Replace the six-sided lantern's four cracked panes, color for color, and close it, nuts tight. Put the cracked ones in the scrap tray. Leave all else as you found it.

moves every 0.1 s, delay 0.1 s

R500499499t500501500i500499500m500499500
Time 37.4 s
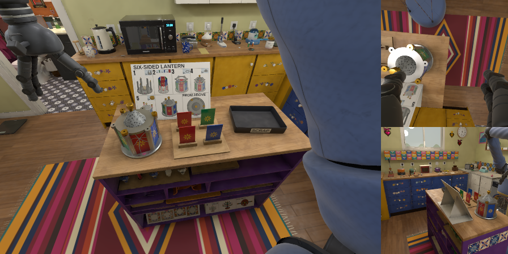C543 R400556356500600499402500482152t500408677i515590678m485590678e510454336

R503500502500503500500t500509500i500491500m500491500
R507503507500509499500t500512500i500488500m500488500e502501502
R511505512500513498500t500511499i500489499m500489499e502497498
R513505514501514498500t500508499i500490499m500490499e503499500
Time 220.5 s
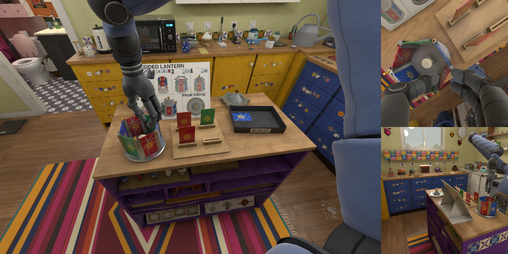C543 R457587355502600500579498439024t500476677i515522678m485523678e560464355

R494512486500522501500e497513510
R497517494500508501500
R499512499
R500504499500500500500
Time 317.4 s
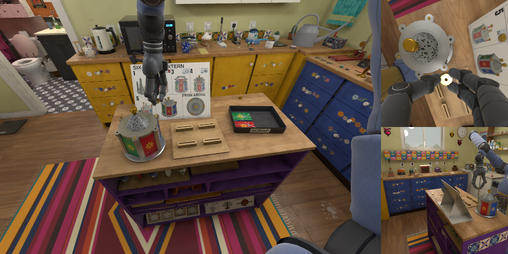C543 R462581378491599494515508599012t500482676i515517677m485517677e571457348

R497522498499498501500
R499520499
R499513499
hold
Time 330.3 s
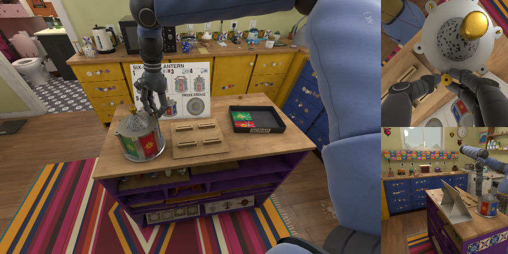C543 R462594377491599493433499574012t500482676i515517678m485517677e577494371

R498500498498513499500t500505498i500497499m500497500
Ri500498499
Rm500498500
Rt500504498
R498499498t500502500i500499500m500499500e501498499
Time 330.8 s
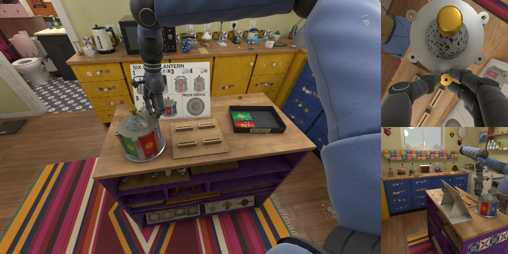C543 R461594377491599492442501581013t500482676i515517678m485518678e577495371

R498498498t500499500i500500501m500501500e501492496
R499496499501488501500t500498500i500502500m500502500e500483492
R499495499503473502500t500497500i500503500m500503500e500481491
R500494499504465503500t500496500i500504500m500504500e500486493
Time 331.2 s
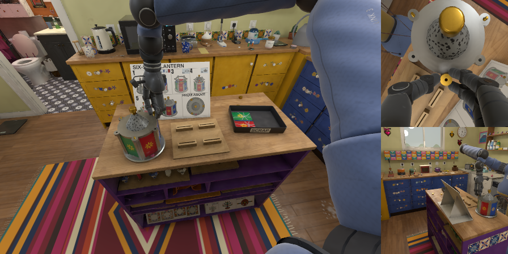C543 R461593377491599492432500573017t500480677i515518678m485519678e576488368

R500494499504460503500t500495500i500505500m500505500e500489494
R500493500504456502500i500504500m500504500e498488494
R499493500504455503500m500502500e497487493
R499496500504455503500t500499500e497488494
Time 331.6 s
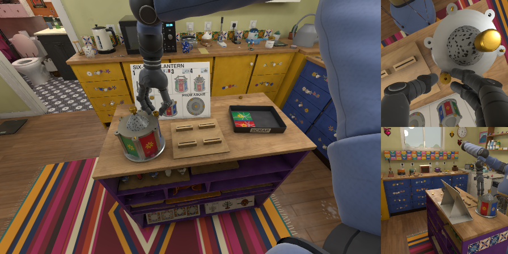C543 R462590378491599492402493517027t500475677i515523678m485524678e575482365

R499497500504454503500i500501500e497489495
R499499500504453503500
R499499500505453503500e496490494
R499499500505455503500e497495497
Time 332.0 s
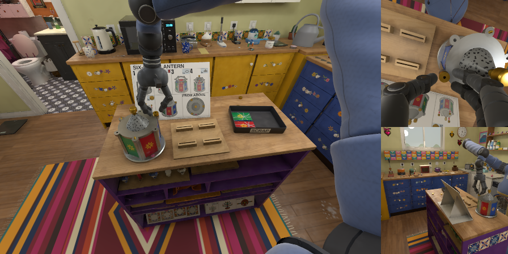C543 R462590378492599492415489448028t500474677i515524678m485524678e574477362

R498498499504458503500
R498499500504459502500
R498499499504457502500
R498498499504454503500e496488492
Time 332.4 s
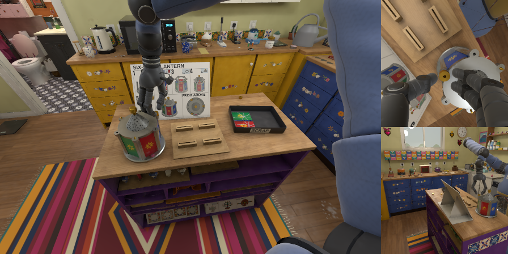C543 R461590378492599493466491406028t500474677i515525678m485524678e572474360

R498498499505452504500
R499498498505452503500
R499499498505452503500e495487492
R498499498504452503500
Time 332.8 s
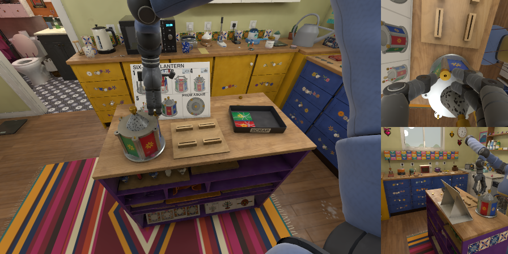C543 R461590379492599494539497408028t500474677i515525678m485524678e570467356

R498498498504452503500
R498499498505453504500e496489491
R499498498505453504500
R500498497504452503500
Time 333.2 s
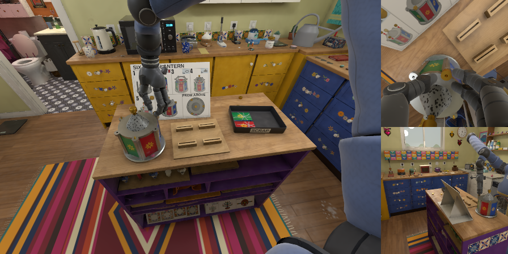C543 R460590378491599494591506458028t500474677i515525678m485524678e568461351

R499498498504452503500e493488490
R499499498505453503500
R499498498505452503500
R500499497504452503500e493489491
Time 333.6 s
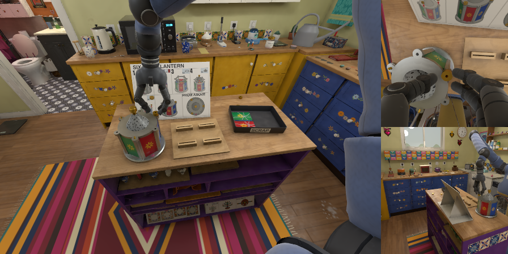C543 R460590378491599494595510531028t500474677i515525678m485524678e564455346

R501503498504452503500
R500506498504453504500e491491492
R500506498504453504500e490492492
R501505498505452503500
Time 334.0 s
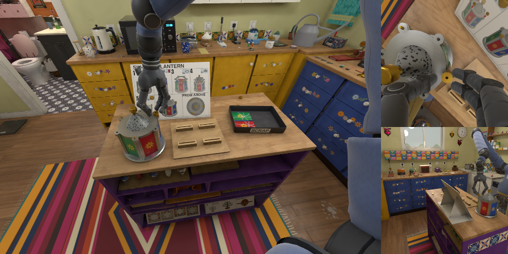C543 R461592377490599493548511587028t500474677i515525678m485524678e560450342

R500504498504464502500
R500501499502484501500
hold
R499499499500500500500
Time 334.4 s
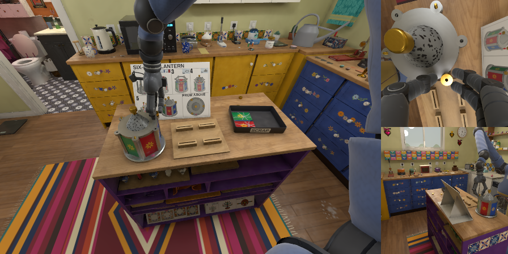C543 R461594377491599493507507599028t500474677i515525678m485524678e558448340

hold
Rt500505500i500495500m500495500
R499499499
Rt500505500i500495500m500495500
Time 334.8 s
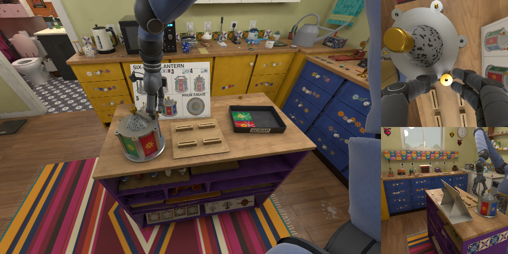C543 R461594377491599493507508599023t500477677i515522678m485522678e557448340

Rt500501500i500499500m500499500
R499499499499511499500t500506498i500495499m500495499
R499499499497531498500t500512496i500490497m500490497
R499499499496544497500t500515494i500488496m500488496e510513513
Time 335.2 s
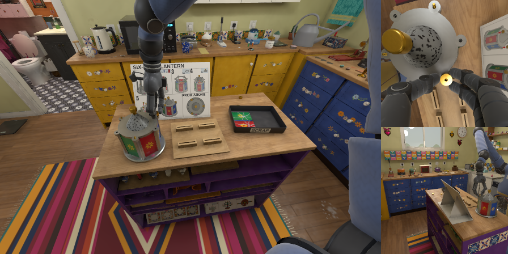C543 R461594377491599493521509597014t500481676i515518678m485519678e559450342

R499499499496547497500t500511496i500492497m500491497
R498499499496548497500t500510496
R498499499496548497500t500509497i500494498m500493498e508515513
R499499499495548497500t500508497i500495498m500494498
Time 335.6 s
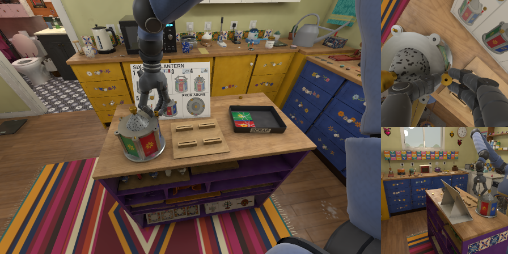C543 R461594378490599494581511557012t500482676i515516677m485517678e564456347

R499499499495547497500t500507497
R499499500495547496500i500496499m500495498e505514512
R499499499496548496500t500506498
R499499499496548496500t500507497
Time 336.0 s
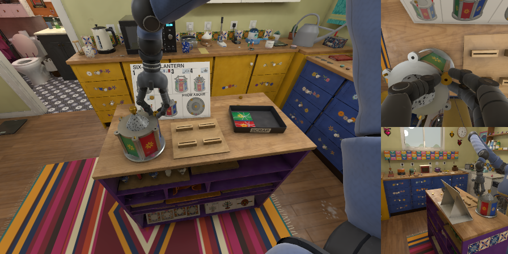C543 R460594378491599494599508487013t500482676i515517677m485517678e566462352

R500499499496548497500e506515512
R500500499496548497500
R500499499495547497500e505516511
R500499499495547497500t500508498
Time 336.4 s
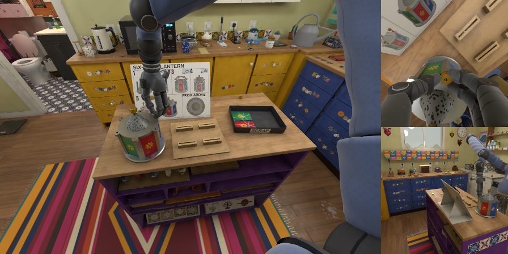C543 R461594378492599494564501423012t500482676i515516677m485517678e569468357

R500499498496548496500t500508497e504515510
R500500498496548496500i500495498m500495498
R500500498495548497500e504515509
R500499498495548497500t500507498i500496499
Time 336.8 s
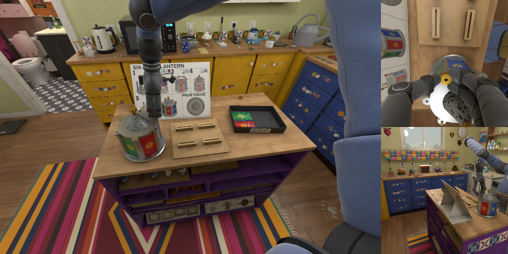C543 R461594379492599494495493400012t500482676i515517678m485517678e572474360

R500499497495547497500
R500500497495547497500e505516509
R500500497496548496500
R499499497496548496500t500506498
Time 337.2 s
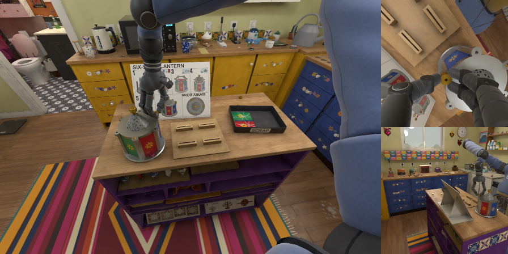C543 R462594378492599493429489430012t500483676i515517678m485517678e573480364

R499500497495547497500t500505498m500496498e505516508
R499500497495546497500m500496499
R498499497496546497500i500496498
R498499497496546497500e504514507
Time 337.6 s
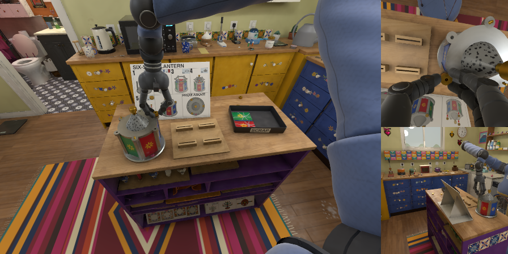C543 R462594378492599492400492496012t500482676i515517678m485517677e575486367

R498500497496546497500t500506498
R498499497496546497500i500495498e503513506
R498499497496545497500t500507498m500495499
R498499498496538498500
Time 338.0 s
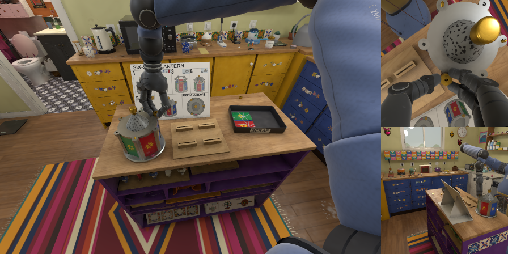C543 R462594377491599492422498563012t500482676i515517678m485517678e576491369

R498500498498520499500e502505502
hold
Rt500505498i500496499m500496499
Ri500497499m500497499
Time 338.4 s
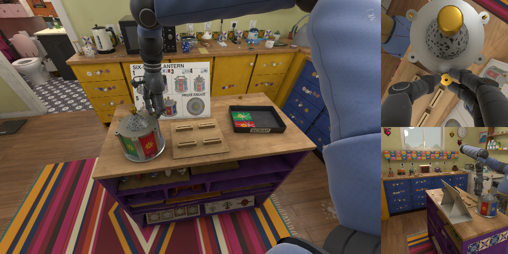C543 R462594377491599492442501581012t500482676i515517678m485517678e576492370

R499499499t500503499i500498499m500498499
R499498499t500501500i500499500m500499500e501496498
R499497499500494501500t500499500i500501500m500501500e499486493
R499496499502480501500t500498500i500503500m500503500e498481491
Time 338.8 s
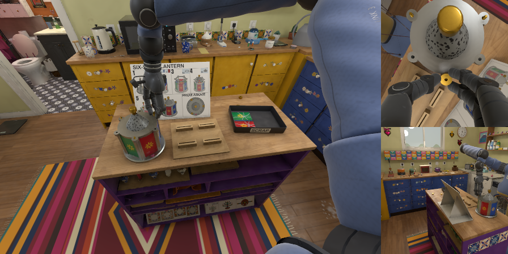C543 R462593377491599492438501579014t500481677i515518678m485518678e576488368

R499494499503468502500t500497499i500504499m500504500e498485493
R499493499503462503500t500495500i500505500m500506500e499489494
R500493500504458503500t500495500i500505500m500505500e499488493
R500493500504456503500m500503500e498487493
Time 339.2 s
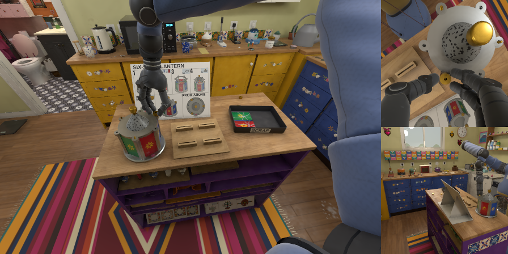C543 R462591377491599492406494534025t500476676i515523678m485524678e575481364

R500494500504454503500e497487493
R499497500504453503500e496488494
R499499500505454503500e498496498
R499499500504457503500
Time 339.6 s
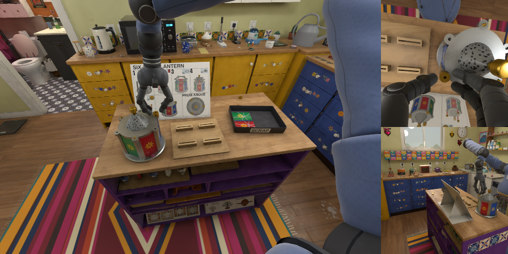C543 R462590378492599492408490463027t500475676i515524678m485525678e574476362

R499499500504459503500t500499500
R498498500504457503500e495490494
R498499499505454503500
R497498498505452503500e494487493
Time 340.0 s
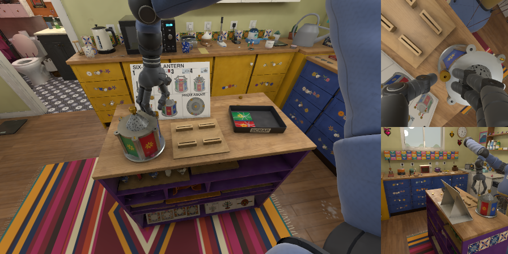C543 R461590378492599493452490413028t500474676i515524678m485525678e572472359

R499499499504453503500
R498499499504453503500e495487492
R498499499505453503500
R498498499505453503500
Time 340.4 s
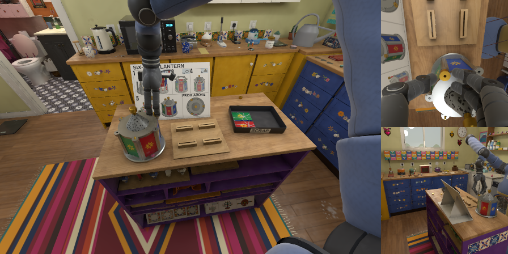C543 R461590379492599494524496403028t500474676i515524678m485525678e569466355

R499498498504452503500e495488491
R499498498504452504500
R498498497504452504500e495487490
R498499497505453503500
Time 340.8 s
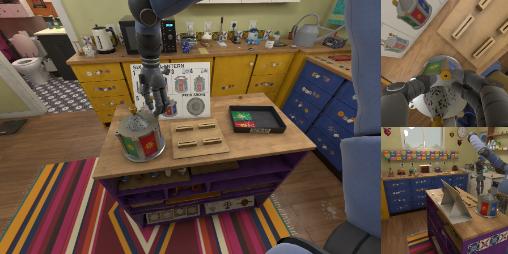C543 R461590378492599493583503445028t500474676i515524678m485525678e566460350

R499499498505453503500
R499499498504453503500e495489490
R499498498504453504500
R500498498504453504500e493488489
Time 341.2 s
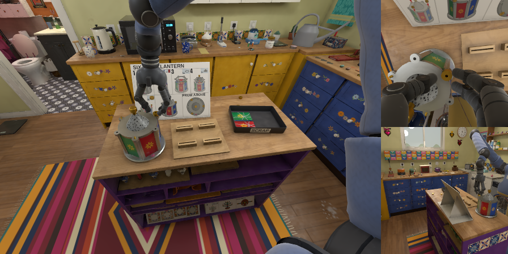C543 R460590378491599494598510515028t500474676i515524678m485525678e563454345

R501499498505452503500
R500501497505452503500
R500505497504451503500
R501507499504451503500e488493492
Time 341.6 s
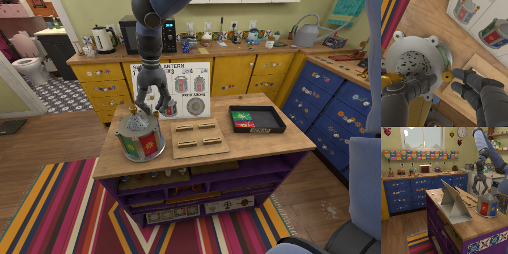C543 R461591377491599493560511579028t500474676i515524678m485525678e559448341

R500506499504452504500e487492491
R500504498504460503500
R500502499502479502500
hold
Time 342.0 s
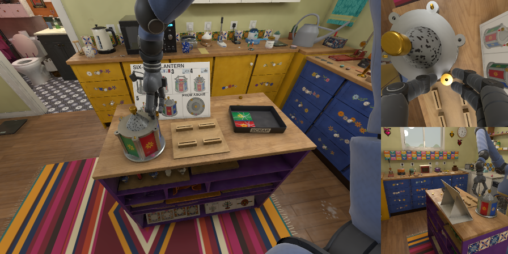C543 R461594377491599492509508599028t500474676i515524678m485525678e555445337

R499499499500500500500
hold
Rt500504500i500496500m500496500
Re503505506
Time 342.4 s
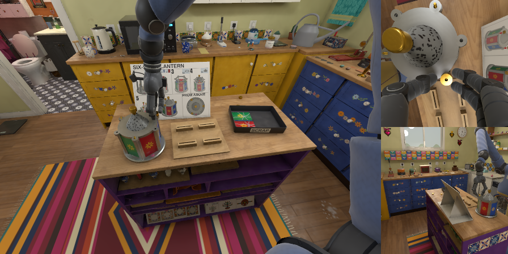C543 R461594377490599492508508599027t500475676i515524678m485524678e554445337

Rt500504500i500496500m500496500e505507509
R500499500t500504500i500496500m500496500e506508509
R500499500500508499500t500501500i500499500m500499500e507510510
R498499499498527498500t500509497i500493498m500493498
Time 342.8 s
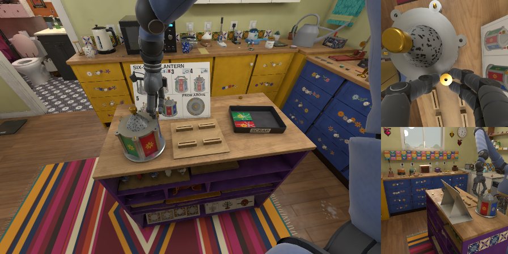C543 R461594377491599493514508599017t500479676i515519678m485520678e558448340

R498499498497542497500t500501500i500499500m500499500
R498499499496546496500t500508497i500494498m500494498
R498499499496547497500t500514494i500489496m500488496
R498499499496548497500t500517493i500488495m500487495e508514513
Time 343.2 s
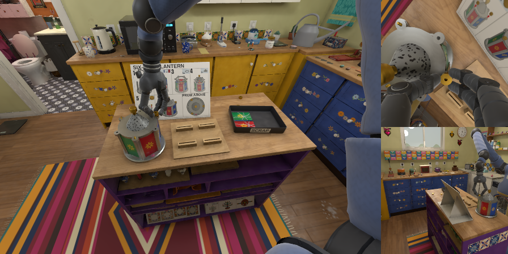C543 R461594378491599494573511567013t500482675i515517677m485518677e562454346

R499499500496548497500t500515494i500489496
R499499499496547497500t500514494m500489496
R499499499496547497500t500513495i500491497e505515511
R499499500496547496500m500490496
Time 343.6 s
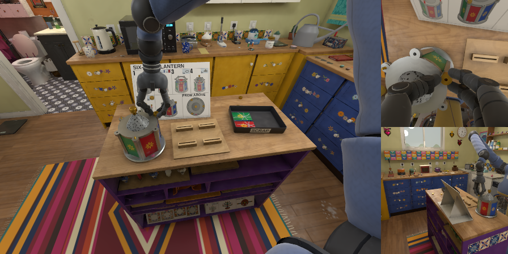C543 R460594378491599494600509499011t500482675i515516677m485517677e566460351

R500499499495547496500t500512495
R500499499495548497500t500511496i500492498m500491497e506515512
R500499499496548497500
R500499499496547497500
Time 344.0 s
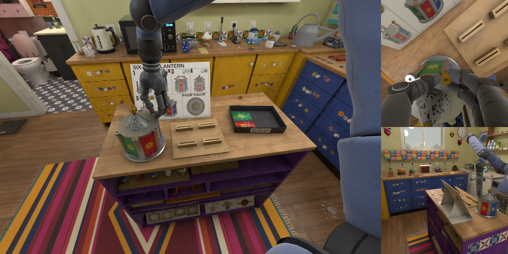C543 R461594378492599494573502432012t500482676i515516677m485517678e568466355

R500499499496548497500t500510496i500493498m500492497e505516511
R500499499496547496500i500494498m500493497
R500500498495547496500t500508497m500493497e503515510
R500500498495547497500i500495498m500494497
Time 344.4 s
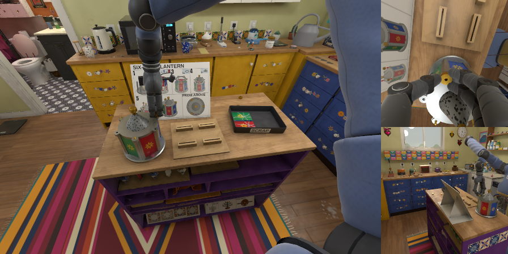C543 R461594379493600494508494400012t500482675i515516677m485517678e570472359

R500499498496548497500t500507498e506516509
R500499497496548497500
R500499497496547497500i500494498e504515509
R500500497496545497500e502506504
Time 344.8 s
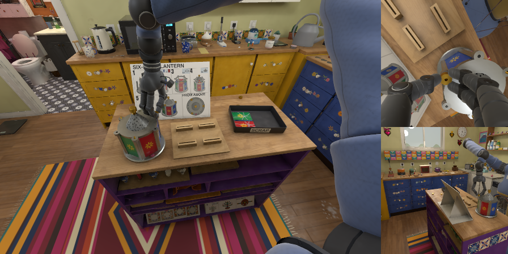C543 R462594379493600494438490422012t500482675i515517678m485517678e573478363

R499500497496543497500
R499499497496541498500e503512506
R499499497496543498500
R499500497495547497500e504514507
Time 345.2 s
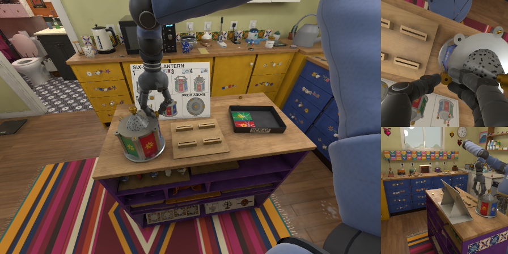C543 R462594378492599493403491477012t500482676i515516678m485518677e574482365

R498499497495547497500
R498499497496546497500
R498499498496546497500e505514507
R499499499496546497500t500508497i500498499m500489497
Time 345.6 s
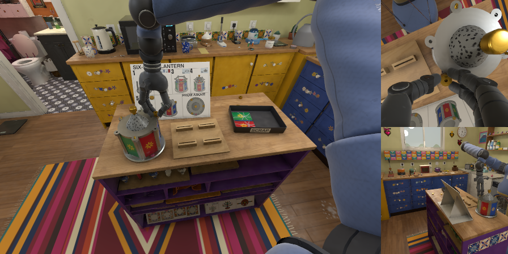C543 R462594377492599492412497547012t500482676i515513677m485520678e575487368

R499499500497545497500e504513506
R499499500498530498500t500506498i500501500m500491498
R499499499499511500500
R500499500500503500500
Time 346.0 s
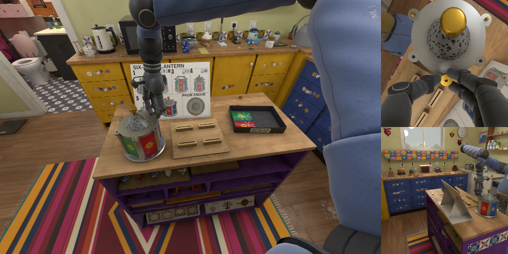C543 R461594377491599492441501581012t500482676i515514677m485519678e576491369

R500499500
Rt500505498m500493497
Rt500502499m500497499e500496498
R500497499t500499500m500501500e499490495
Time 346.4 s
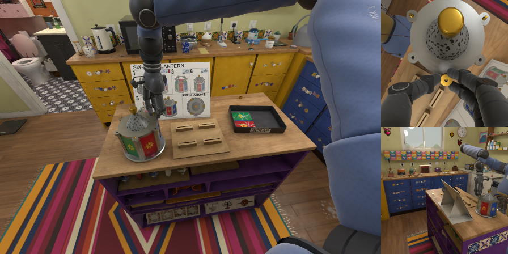C543 R461594377491599492441501581013t500481676i515514677m485519678e576489369

R500492499t500498500i500502500m500502500e499484492
R500486499t500497500i500503500m500503500e500483491
R499480499t500496500i500504500m500504500e501486493
R501478500500499500500t500492500i500511501m500508500e502489494
